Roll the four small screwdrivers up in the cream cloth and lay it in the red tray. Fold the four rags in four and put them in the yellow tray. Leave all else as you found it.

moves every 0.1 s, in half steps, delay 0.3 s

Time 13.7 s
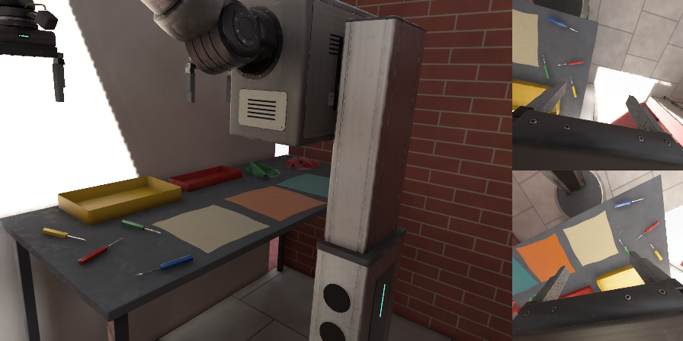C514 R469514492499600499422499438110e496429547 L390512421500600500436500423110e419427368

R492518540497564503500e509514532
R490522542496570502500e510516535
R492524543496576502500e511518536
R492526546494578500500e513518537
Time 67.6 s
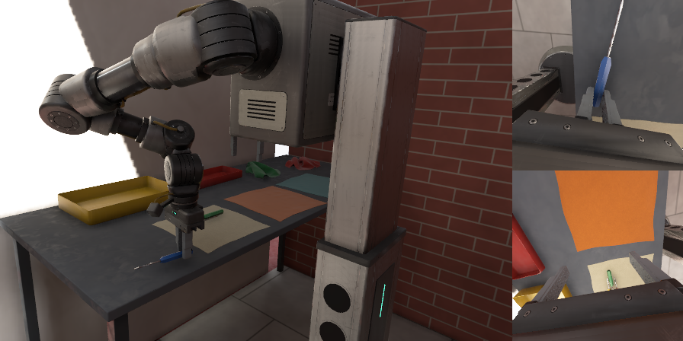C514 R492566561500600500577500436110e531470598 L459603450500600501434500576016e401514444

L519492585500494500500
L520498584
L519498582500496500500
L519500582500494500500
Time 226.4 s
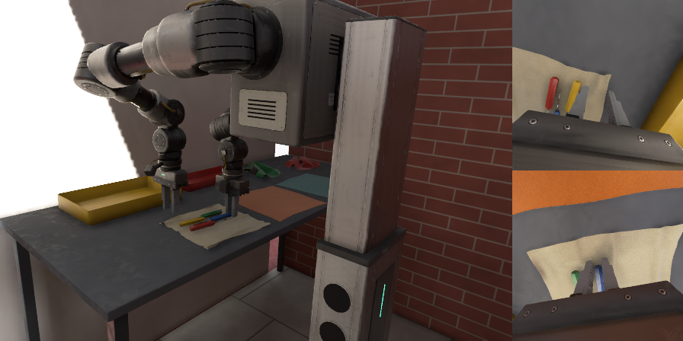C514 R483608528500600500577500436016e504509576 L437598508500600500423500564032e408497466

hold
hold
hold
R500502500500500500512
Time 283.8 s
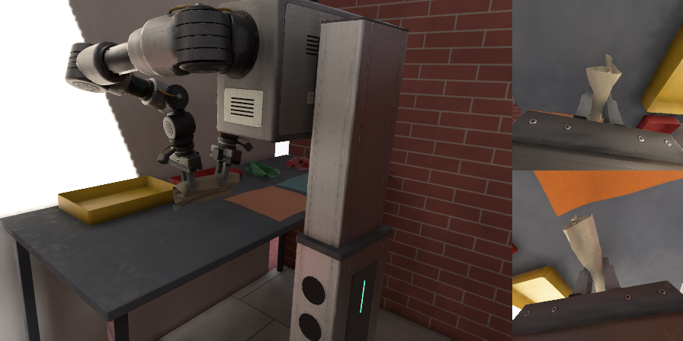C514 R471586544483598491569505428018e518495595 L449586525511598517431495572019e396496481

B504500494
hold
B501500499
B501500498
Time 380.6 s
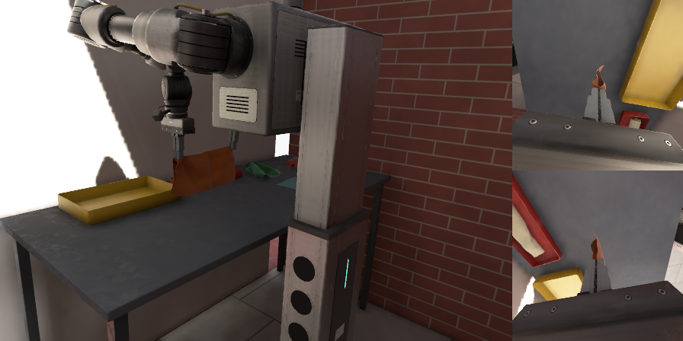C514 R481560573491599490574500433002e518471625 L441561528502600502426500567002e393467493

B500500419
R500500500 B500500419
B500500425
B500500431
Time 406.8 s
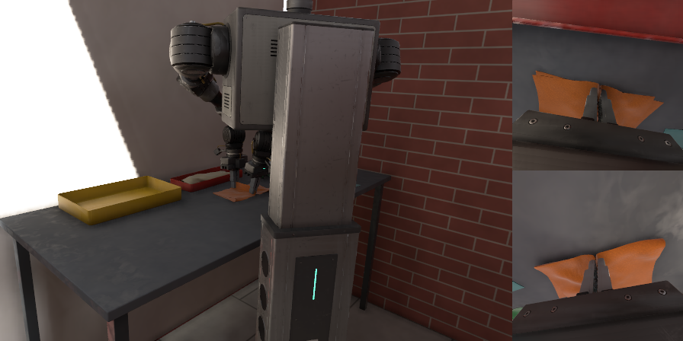C514 R499606587482597517431500427003e562513599 L481606604505600496569500573005e445499571

R500458500 L501460498
R500458500 L500460500498500499500
R501470498e495470506 L500470500
R500482500 L500484500
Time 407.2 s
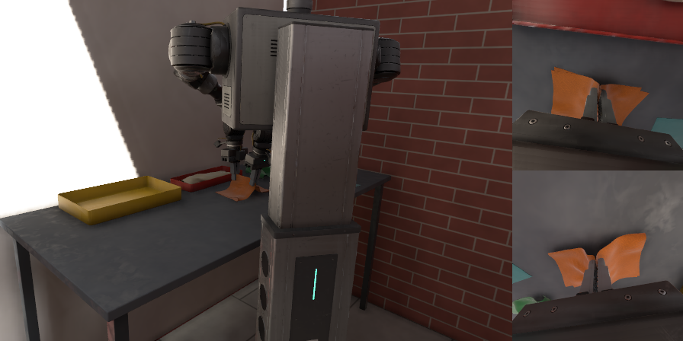C514 R499597587482597517431500427003e562508600 L481597604505600496569500573005e442493571

L500494500
R500500500 L500500500
hold
hold
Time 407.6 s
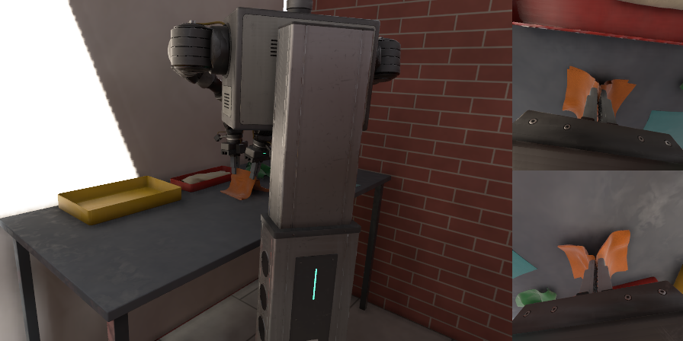C514 R499591587482597517431500427003e561502601 L481592604505600495569500573005e440488571

hold
R500492500 L500492500
R500478500 L500478500
R500462500 L500460500
R501454498500498500500 L500450497499500502500
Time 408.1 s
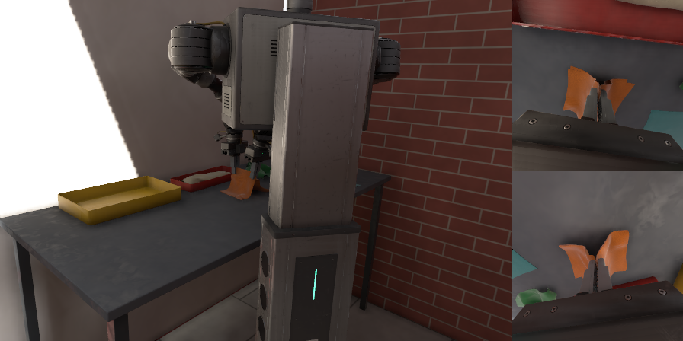C514 R499591586482597517431500427003e561502602 L481592604505600495569500573005e440488571

R501448498 L500446497
R500448500500494500500e496438507 L500446497499496502500
R502450504500488500500e499428507 L497448495500488500500e488456495
R505452504498480499500e510438506 L495450490500480500500
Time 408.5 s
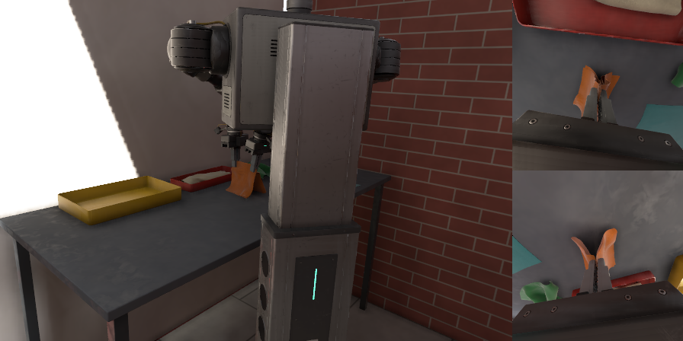C514 R499581586482597517432500427003e562495603 L481581604505600495569500573005e438481571

R507460504498474499500e523458510 L493460486500474500500
R509468505500472500500e526470509 L496468486500472500500
R509476508500472500500 L496476486500472500500
R505476510500472500500 L495476488500472500500
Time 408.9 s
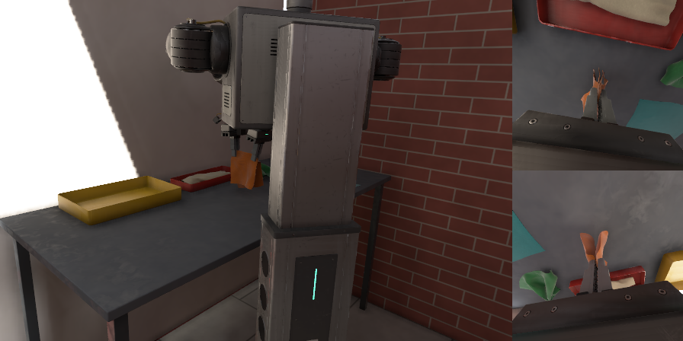C514 R500572587481597515439500421003e562485604 L480572602505600496561500579005e436474570

R503482508500472500500 L495484485500474500500
R502486507500472500500 L495486485499474502500
R500490506500472500500 L495490485497472500500
R501492508500472500500 L495492485498472499500
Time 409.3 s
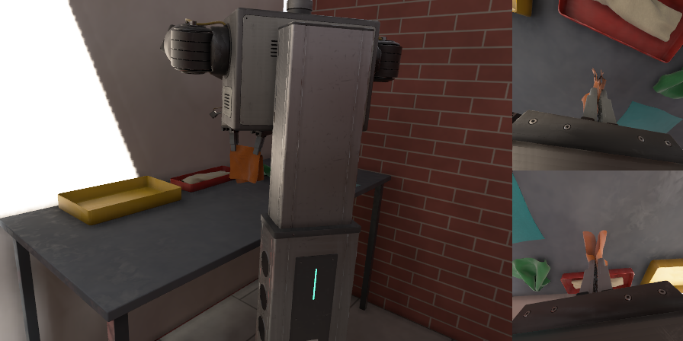C514 R501567589478597511456500410003e567480605 L479567600506600497545500590005e431471568

R501494508500472500500 L495496485500472500500
R499496507500472500500 L495496485500474500500
R499498507500474500500 L496498483500472500500
R499498507500474500500 L496498483500472500500
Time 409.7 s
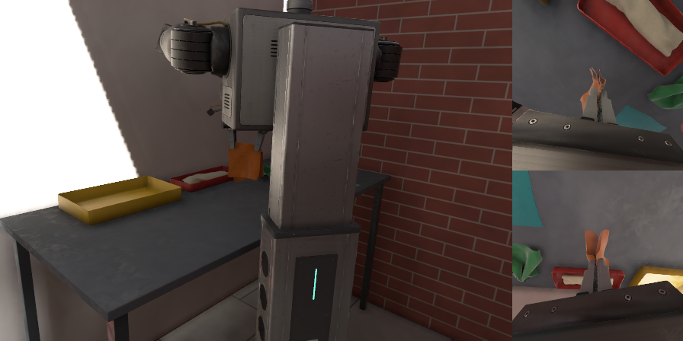C514 R501564590477597506474500403003e571479606 L478564597507600498527500596005e427471567

R499498507500472500500 L496498483500474500500
R499496507500472500500 L495498485500474500500
R499498507500480500500 L495498488500480500500
R500500503500488500500 L498500493500488500500
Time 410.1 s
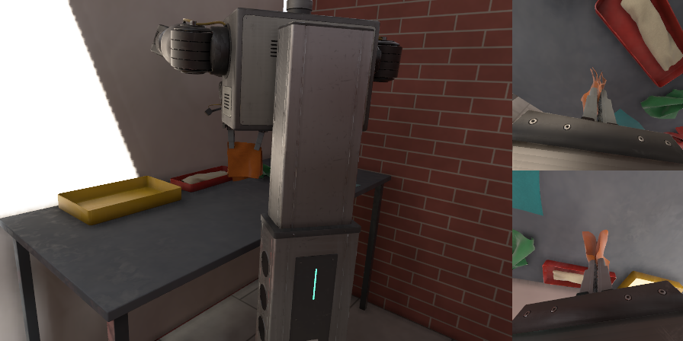C514 R501563592476597502493500400003e573478606 L477563593507600499507500600005e424472566

hold
L500502500500498500500
hold
hold
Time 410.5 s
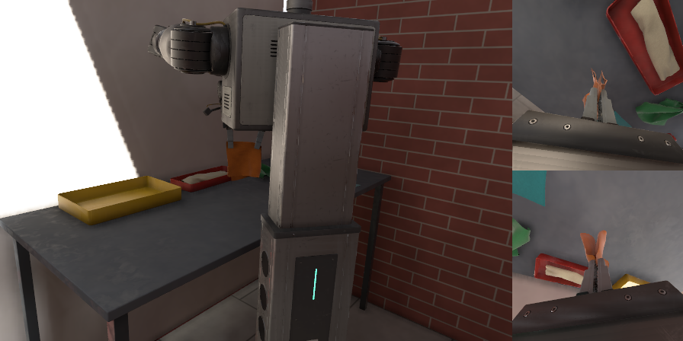C514 R501563593476597499506500400003e574477606 L476563591507600500495500600005e421472565

R500502500500498500500
hold
hold
B500500501
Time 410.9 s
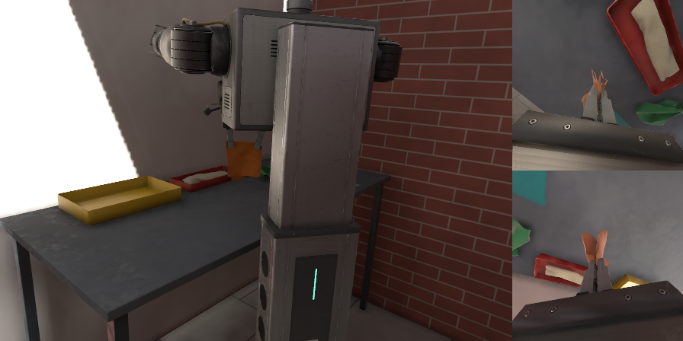C514 R501563593476597499506500400003e574477606 L476563591507600500495500600005e421472565

B500500508
B500500519
R497502497 L497502497 B500500532
B500500543
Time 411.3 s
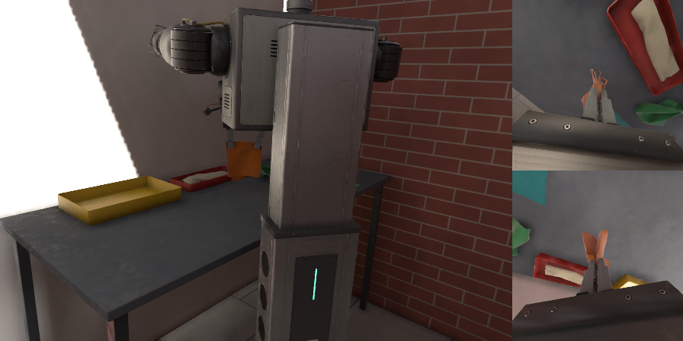C514 R501563593476597499506500400003e574477606 L476563591507600500495500600005e421472565

B500500553
B500500562
R498500499 L498500499 B500500569
B500500575
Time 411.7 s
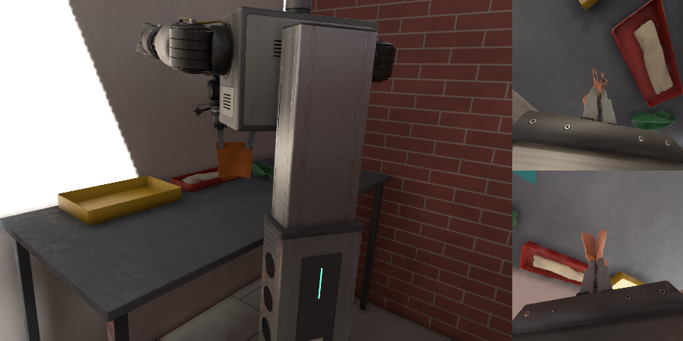C514 R488563589476597496518500402003e559477611 L463563584507600501483500599005e411472552

L498502499500498500500 B500500580
B500500582
R498502499 L500502497 B500500583
B500500582
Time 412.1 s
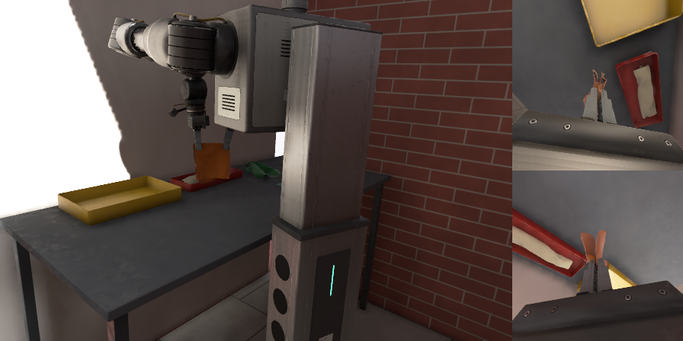C514 R468563580478597491536500407003e538477614 L445563571506600502465500594005e401472533

B500500579
B500500575
B500500569
B500500561
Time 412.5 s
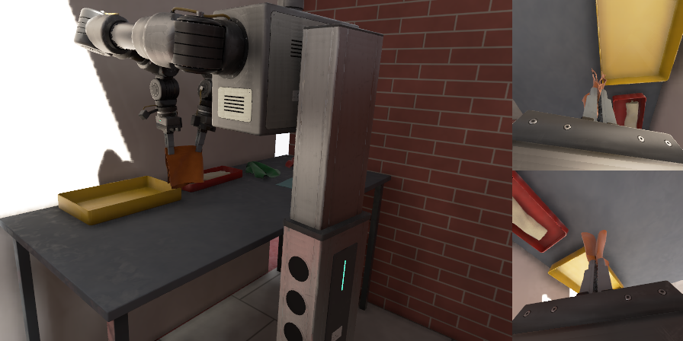C514 R445563563480597487557500418003e505477613 L425563549506600504444500583005e392472502

B500500552
R503502503 B500500543
L500502503 B500500531
L502502504 B500500521
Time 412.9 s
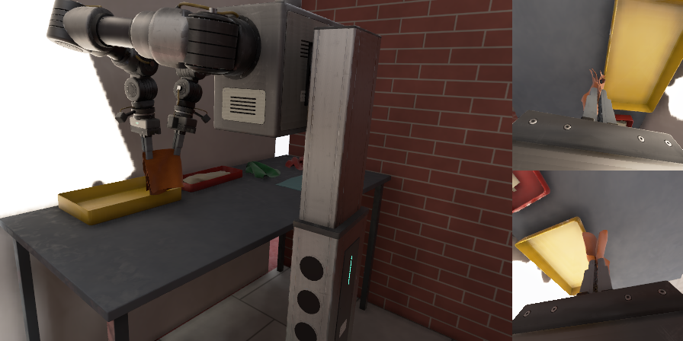C514 R431563546483597483571500430003e479477606 L413563528505600505429500570005e390472474

hold
R503502503 L503502503500502500500
hold
hold
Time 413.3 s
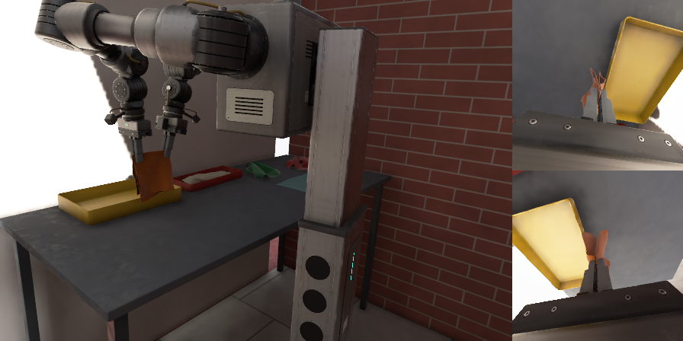C514 R426563538485597482577500436003e466477601 L409563519505600505423500564005e391472461

hold
hold
hold
hold
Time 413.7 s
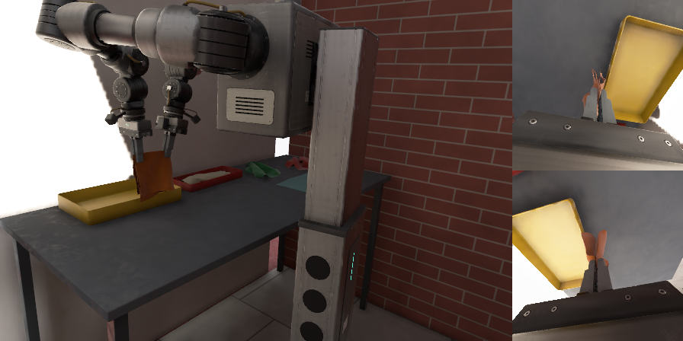C514 R426563538485597482577500436003e466477601 L410563519505600505424500565005e391472461

hold
hold
hold
hold
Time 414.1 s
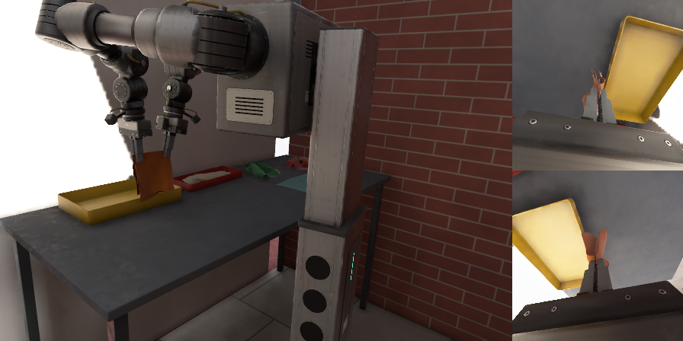C514 R426563538485597482577500436003e466477601 L410563519505600505424500565005e391472461

hold
R490500502502500501500 L490500502502500501500
R479500503503500503500 L479500503503500503500
R466498505503500505500 L466498505505500507500
R458498506506500508500 L456498505506498508500
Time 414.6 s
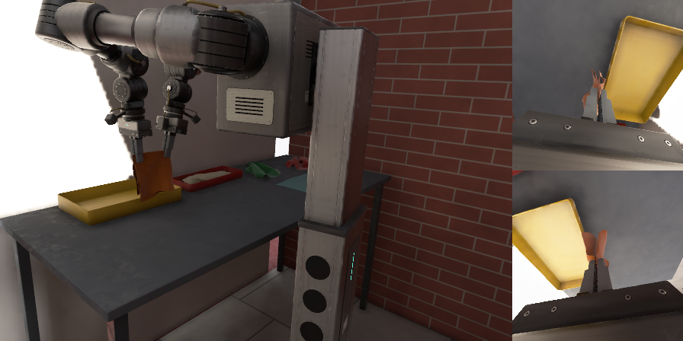C514 R425563538484597482577500436003e466477601 L409563519504600506424500565005e391472461

R451496508506500508500 L452496506506498508500
R451496508506500508500 L451498508506500508500
R451496508506500508500 L451498508506500508500
R451496508508500509500 L451498508506500508500
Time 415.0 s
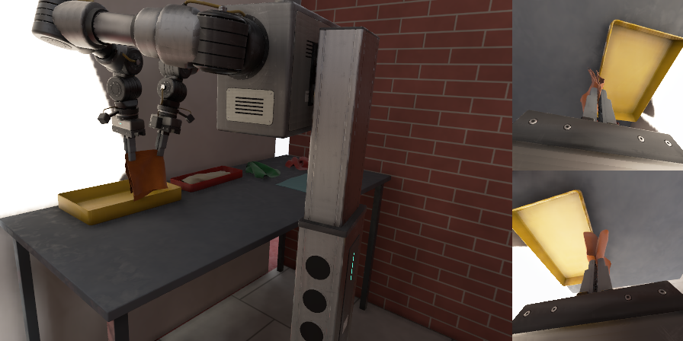C514 R417562540480597485577506436003e464476597 L401562520500600509424494564005e390472458

R451498508508498509500 L451496508506498508500
R451498508508500509500 L451498508508498509500
R451498508506500508500 L451498508508500509500
R451498508506500508500e487492475 L452500506506500508500
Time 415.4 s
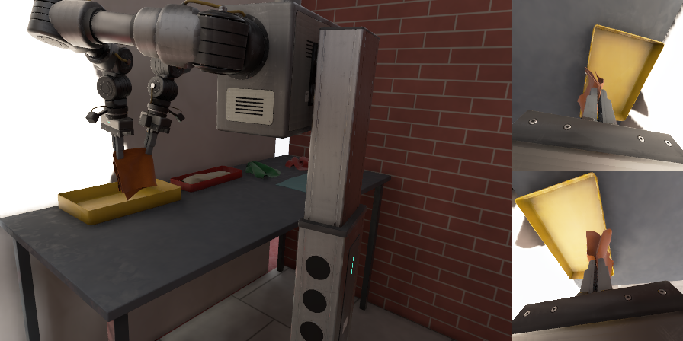C514 R407561541475596490576513437003e461476593 L391561522495599513424487564005e390472456

R451500508506500508500e488492477 L452500506506500508500
R451502508508500509500e488498477 L449502507506500508500
R451504508508500509500e487500473 L449502507508500509500
R452504506508500509500 L451504508508500509500e498502493
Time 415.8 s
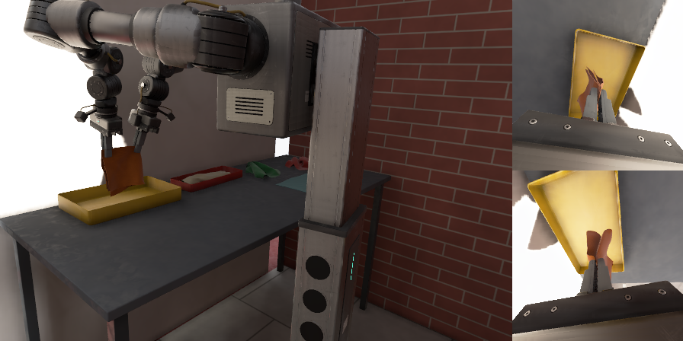C514 R399560543471595494575519437003e459475590 L383560524490598518425481563005e389472454

R451502508508500509500 L452504506506500508500e500498494
R451502508506500508500 L451500508506500508500
R452504509506500508500 L454502508506500508500
R452502509505500510500 L450502509508500509500
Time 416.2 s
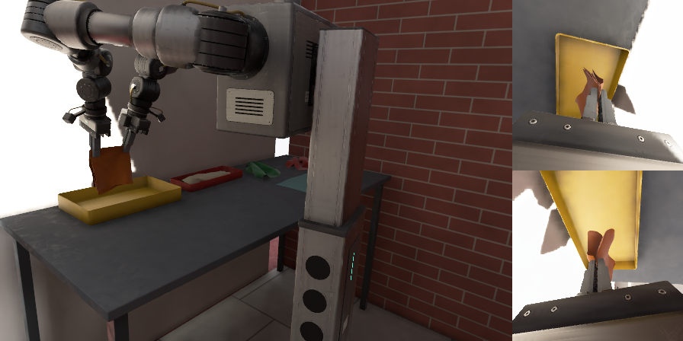C514 R388561544465594498574526438003e456475584 L372561525484596522426473562005e389473453

R452504509506500511500 L450506509506500508500
R453506512508500509500 L453508512506498508500
R454510516508500507500 L457510516506498508500
R456512520505500507500 L459512520506500508500
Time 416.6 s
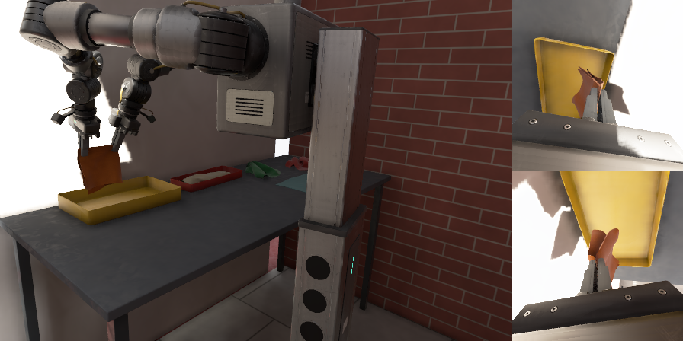C514 R379561546460592502572533439003e454477579 L362561527479594527428466561005e389473452

R461518524505500507500 L462518523505500507500
R467522527505500507500 L465522525503500505500
R476532522 L473532522505500504500
R483540514503500503500 L483540517
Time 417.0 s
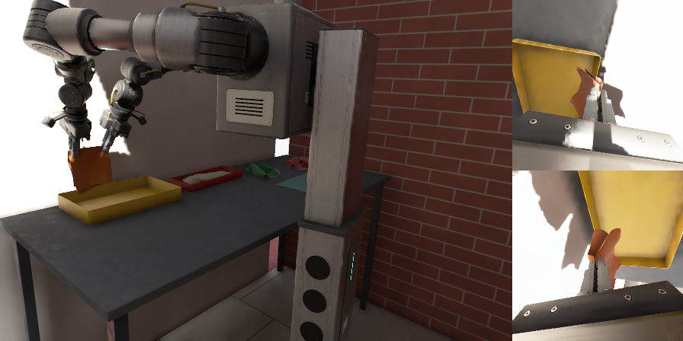C514 R369563550456589506571539441003e452480573 L353563530474592531429461559005e389477454

R491546508 L491546508
R496546502 L496546502
R504548498 L503548497
R509546492e503522497 L509546492e503522500
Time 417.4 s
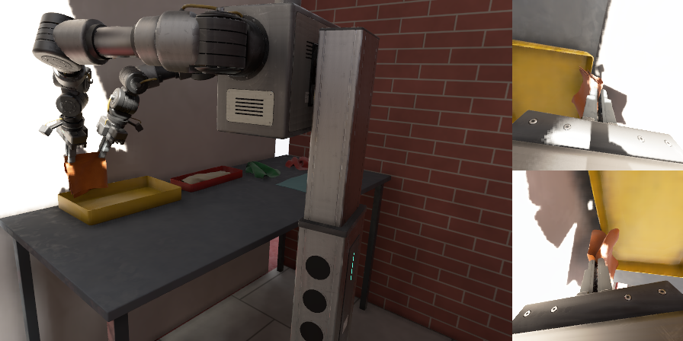C514 R365569554454588508570542442003e451485569 L349569535473591532430458558005e390483459

R519538487e505510504 L520538486
R527532478 L527530478
R532528475 L531528474
R532526472 L532528472
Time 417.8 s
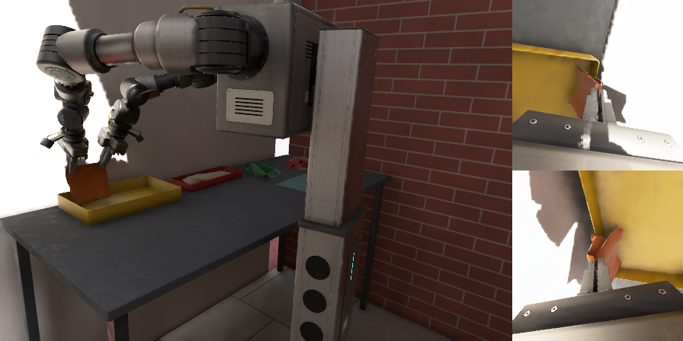C514 R365578553454588508570542442003e451492567 L349579534473591532430458558005e391489460

R533528473 L533528473
R532528475 L532526475
R531528476 L531528476
R529530475 L529530475
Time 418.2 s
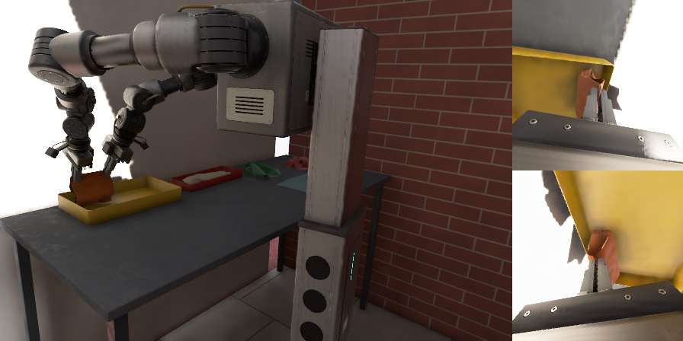C514 R372585547453588508570542442003e452495570 L356585528472590533430458558005e389491453

R529532475 L529532475
R528532477 L528532477
R528534479 L528534477
R530536478 L530536478e499512489
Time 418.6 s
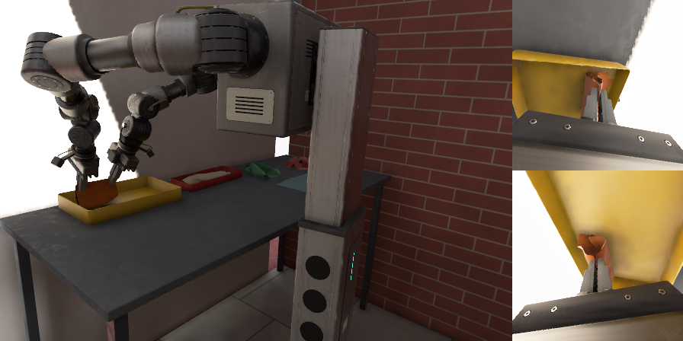C514 R378589543454588508570542442003e452497570 L362589524472590533430458558005e388494449

R525536480e502518494 L525536480e499514489
R527536478e502518491 L525536480
R524538478e503522490 L524538478
R523536480e505522494 L524538478
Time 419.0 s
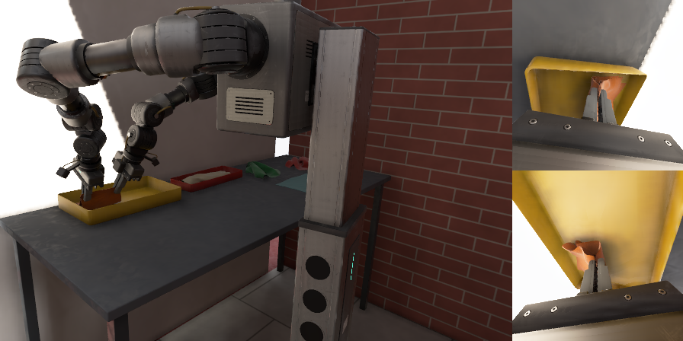C514 R383596538454588508570542442003e453501570 L367596519472590533430458558005e388497445

R517530486e504518495 L519530484
R512518492e501508496 L512518492
hold
hold
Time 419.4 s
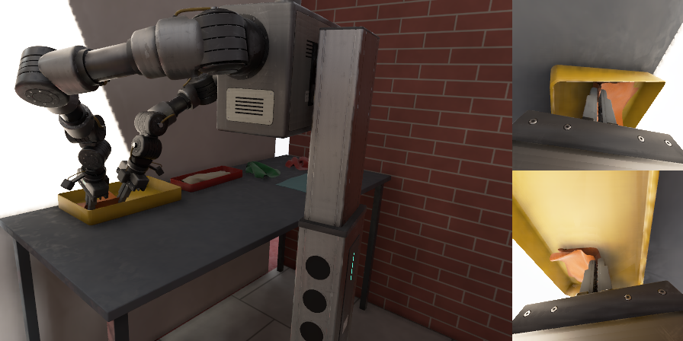C514 R388603534453588508570542442003e454506568 L372603515472590533430458558005e388501443

hold
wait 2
R500502500500500500510 L500502500500500500503
R501502498 L501502498498500499509
R503502497497500497500 L504502498497500497500
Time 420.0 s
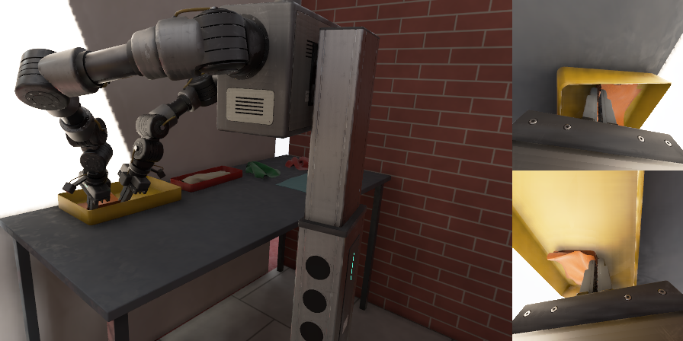C514 R389604534454588508570542442003e454507568 L373604514472590533430458558005e389503442

R504500495494498495504 L504500498494500495504
R510498495488500487500 L510498495488500487500
R513496490483500480500 L513496490481500479500
R513490490481500476500 L513490490478500476500
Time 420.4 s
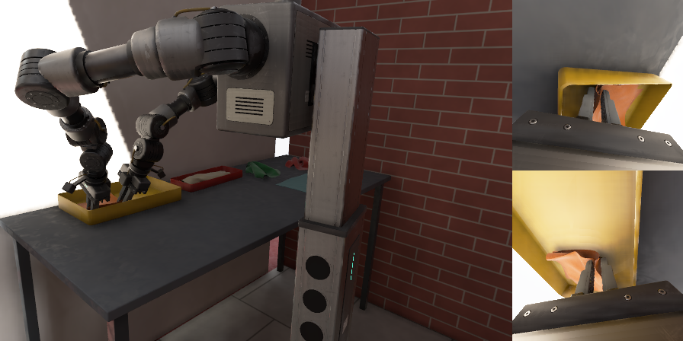C514 R389604533454589507570541442013e454507568 L373604514473591532430459558014e389503442

R511484491481500479500 L511486491481500479500
R508478494487500484500 L508478494487500484500
R505474497492500491503 L505472497492500491503
R501470498495500496500 L503470500497500495500
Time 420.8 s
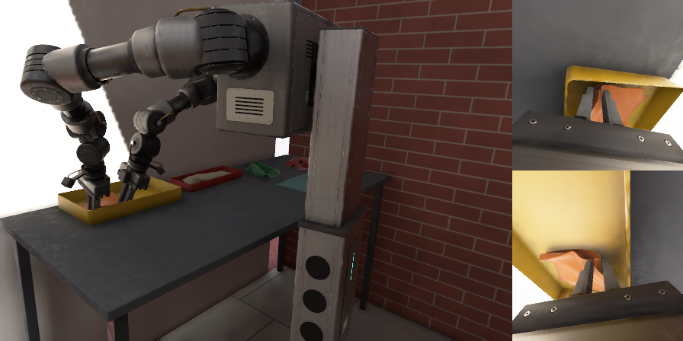C514 R391603531465594498574526438017e454506569 L375603512485596521426474562018e389500447

R502470501497500497505 L502468501497500497505
R500470503 L502472501497500497500
R502472501500500497504 L502470504498500499503
R502470504e499470510 L502472504
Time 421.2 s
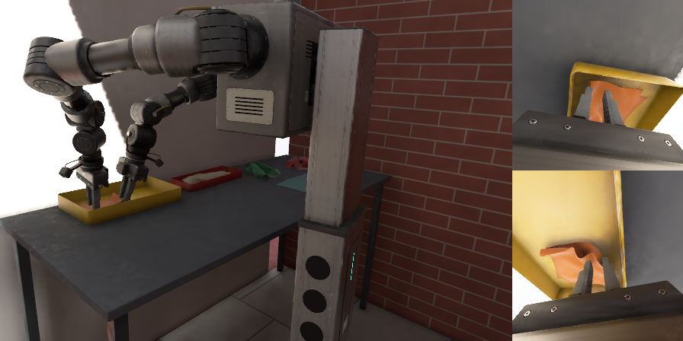C514 R392598531472596491576516437020e454503571 L376597512492599515424484563021e389496450

R502470504498500499504e498470511 L502470504500500500504
R503472505 L503470505
R505472507500500500504 L503470505500500500504
R505470507 L503472505
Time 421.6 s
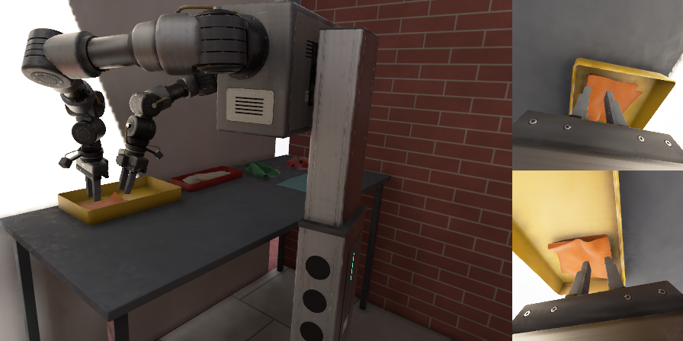C514 R393590531474596490576514437030e453496574 L377591512493599514424486563031e388490450

R503472505 L503472505e499472504
R502480504 L503480503
R502488501 L500488503
L502498501
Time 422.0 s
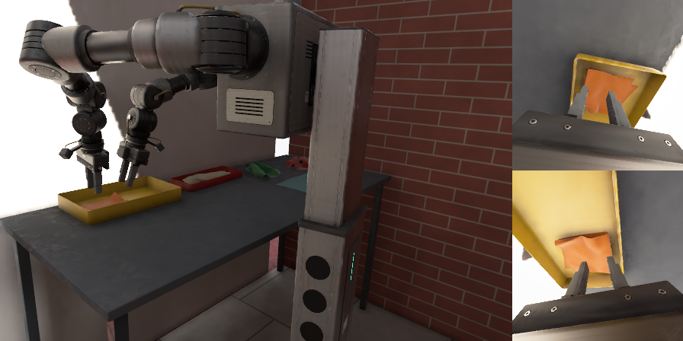C514 R393585532474596490576514436034e454493576 L377585513493599514424486563034e388487450

hold
hold
hold
R521500503501504496500 L502500491497504497500
